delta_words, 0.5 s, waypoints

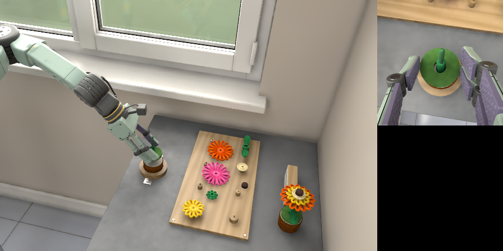R -81 737 778, 61 79 -5, -8 0 -100, 52. Base. Camera 822, 2 64 77, 100 -4 0

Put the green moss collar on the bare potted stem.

R down 18 tipaway 0 open 16 B500500500
